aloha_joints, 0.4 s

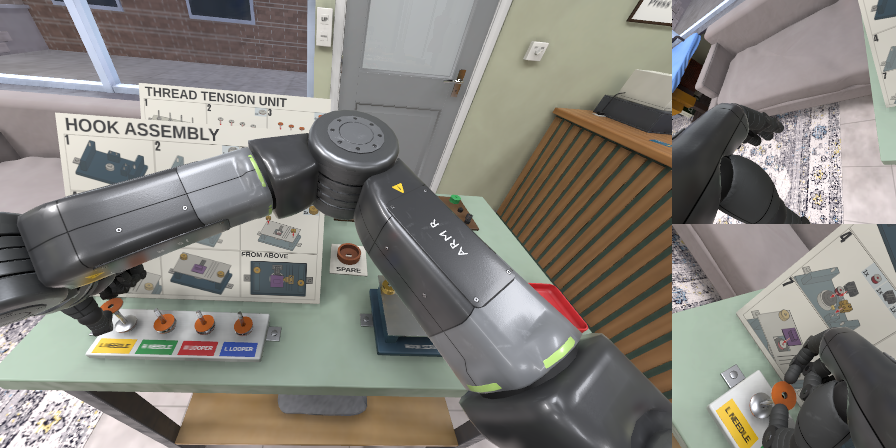R joints 115 -2 -94 95 -112 90 -80, 470 124 61, 0 0 -100, 100 -4 0, 12, tips 18 28 106, 17 65 108, 7 44 66, -10 41 59, -22 41 53. L joints 132 68 -67 100 92 -109 33, 419 370 312, 0 0 -100, -100 0 0, 96, tips 15 12 123, 21 -106 124, 4 -106 125, -13 -107 122, -28 -104 102. Torso joints 185. Base. Head -29 32. Camera 153 -40 416, 65 -41 -64, -48 -87 8
[2.299, 1.180, -1.168, 1.750, 1.600, -1.903, 0.568, 1.00, 0.015, 0.012, 0.123, 0.021, -0.106, 0.124, 0.004, -0.106, 0.125, -0.013, -0.107, 0.122, -0.028, -0.104, 0.102, 2.002, -0.035, -1.643, 1.650, -1.951, 1.567, -1.405, 0.12, 0.018, 0.028, 0.106, 0.017, 0.065, 0.108, 0.007, 0.044, 0.066, -0.010, 0.041, 0.059, -0.022, 0.041, 0.053, 0.185, 0.000, 0.000, 0.000, -0.505, 0.560]

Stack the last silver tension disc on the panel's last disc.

[2.301, 1.179, -1.167, 1.748, 1.600, -1.905, 0.567, 1.00, 0.015, 0.012, 0.123, 0.021, -0.106, 0.124, 0.004, -0.106, 0.125, -0.013, -0.107, 0.122, -0.028, -0.104, 0.102, 1.933, -0.032, -1.643, 1.666, -2.023, 1.579, -1.388, 0.10, 0.017, 0.029, 0.106, 0.018, 0.063, 0.106, 0.007, 0.044, 0.066, -0.010, 0.041, 0.059, -0.021, 0.041, 0.053, 0.184, 0.000, 0.000, 0.000, -0.504, 0.560]
